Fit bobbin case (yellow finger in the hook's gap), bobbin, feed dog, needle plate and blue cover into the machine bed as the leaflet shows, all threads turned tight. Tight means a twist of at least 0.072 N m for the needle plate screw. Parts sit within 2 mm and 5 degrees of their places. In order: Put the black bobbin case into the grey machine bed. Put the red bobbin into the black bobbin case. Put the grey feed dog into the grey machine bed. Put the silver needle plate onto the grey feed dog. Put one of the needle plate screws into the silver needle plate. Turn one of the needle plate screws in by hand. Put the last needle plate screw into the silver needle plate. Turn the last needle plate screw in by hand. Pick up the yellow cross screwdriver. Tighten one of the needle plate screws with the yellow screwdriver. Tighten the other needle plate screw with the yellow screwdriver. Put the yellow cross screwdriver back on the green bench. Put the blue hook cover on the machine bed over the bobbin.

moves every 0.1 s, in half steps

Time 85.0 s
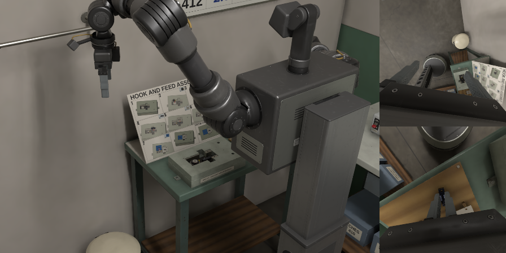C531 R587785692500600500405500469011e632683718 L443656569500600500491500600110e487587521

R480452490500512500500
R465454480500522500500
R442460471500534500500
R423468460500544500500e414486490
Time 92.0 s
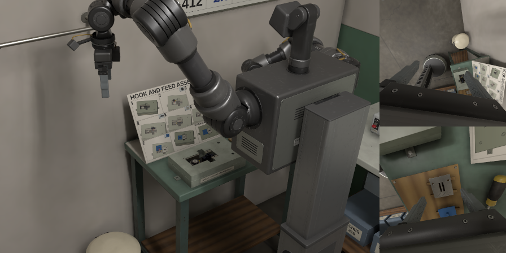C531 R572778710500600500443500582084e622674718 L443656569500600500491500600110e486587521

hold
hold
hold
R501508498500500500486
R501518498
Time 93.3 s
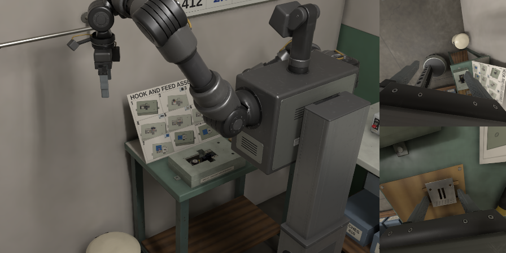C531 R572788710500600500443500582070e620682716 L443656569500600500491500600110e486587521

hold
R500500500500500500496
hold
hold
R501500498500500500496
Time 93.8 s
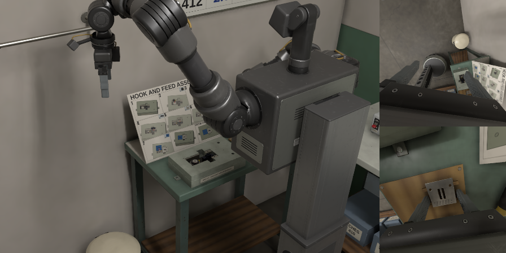C531 R572788710500600501443500582066e620682716 L443656569500600500491500600110e486587521

hold
R500498500500500500496
hold
R500500500500500500496
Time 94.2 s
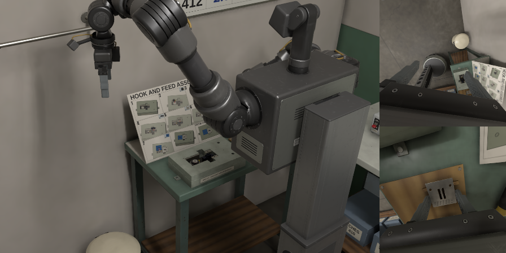C531 R572788710500600501443500582059e620682716 L443656569500600500491500600110e486587521

R500500500
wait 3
R500492500
R500484500e500482503
R498470499499498502500
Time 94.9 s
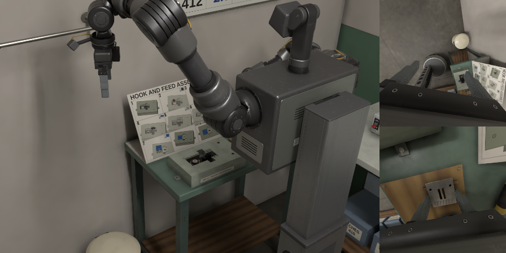C531 R571786710500600500443500582059e620681717 L443656569500600500491500600110e486587521

R498460496500494500500
R493456490500482500500
R484456481500468500500
R472466470498448499500
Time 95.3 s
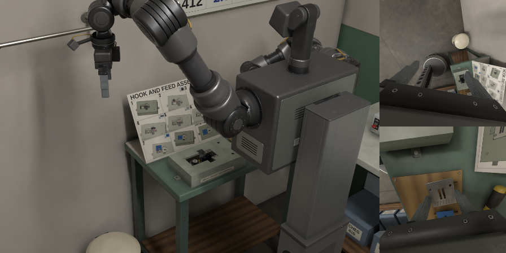C531 R570779708499600500434499575059e620675717 L443656569500600500491500600110e486587521

R464476462498432499500
R460484456500422500500e442478488
R457486454500418500500
R455490453500416500500
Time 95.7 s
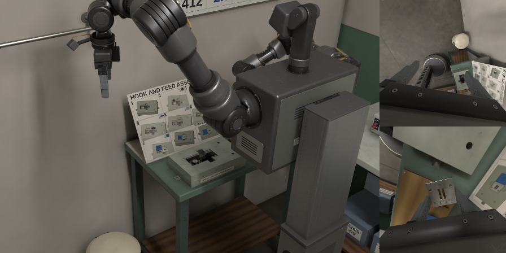C531 R561774698500600500403500524059e609670715 L443656569500600500491500600110e486586521

R456492451500414500500
R456492451500414500500
R455492453500414500500e437482475
R455494453500414500500e437482472
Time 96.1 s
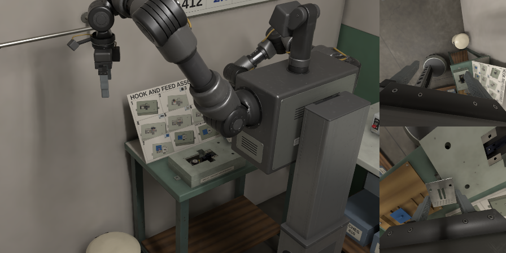C531 R552773688500600500407500464059e597667711 L443656569500600500491500600110e486586521

R455496453500416500500e439482471
R456494451499416502500
R456494451499414502500
R454494450500412500500
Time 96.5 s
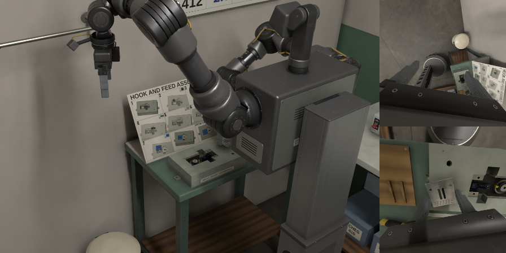C531 R542772678500600500444500417059e585664704 L443656569500600500491500600110e487587521

R455496453500414500500
R453494452502414501500e441484453
R453494452500412500500e443476452
R455494453500414500500e449486454
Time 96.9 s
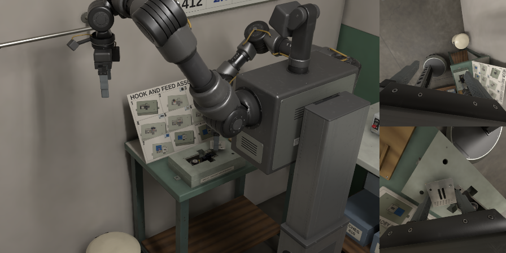C531 R533771669500600500503500400059e573661695 L443656569500600500491500600110e486587521

R458496453500416500500e459502461
R461498458499426502500e469514468
R468504465500438500500e476518478
R477508477500458500500e483520483
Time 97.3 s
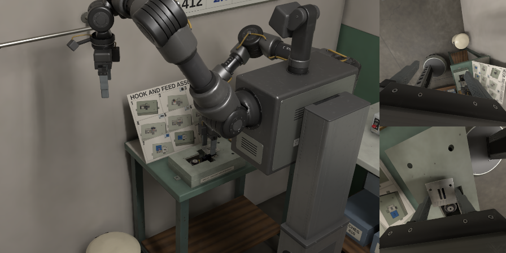C531 R526771661500600500546500411059e566663688 L443656569500600500491500600110e487587521

R488512486500474500500
R493514493499486502500
R500514497e502520504
R500510500e503522507
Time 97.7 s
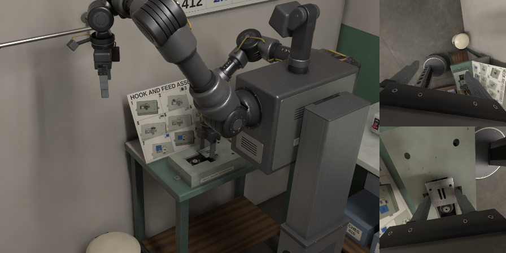C531 R524774659500600500557500418059e564666686 L443656569500600500491500600110e486587521

R500506503e503520507
R502504501e500512503
Re499504502
hold
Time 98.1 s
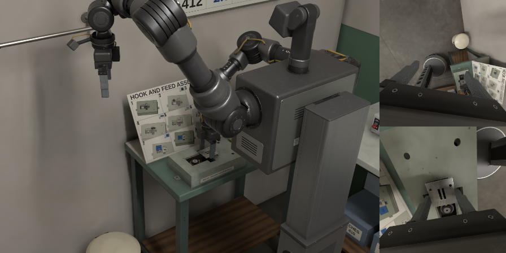C531 R524775660500600500557500418059e565669687 L443656569500600500491500600110e486587521

hold
hold
hold
R500504500
R500508497
